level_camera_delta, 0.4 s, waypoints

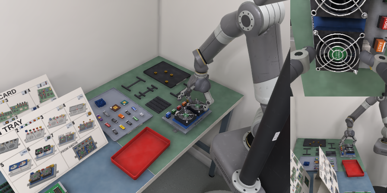R 254 811 936, 2 100 -2, -69 3 72, 71, tips 0 -50 176, 30 99 175, 0 44 175, -30 99 175. Base. Camera 885, -2 63 78, 100 3 0

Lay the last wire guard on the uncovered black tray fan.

R500500500500500500502t500498500i500500500m500501503r500500500 B500500500
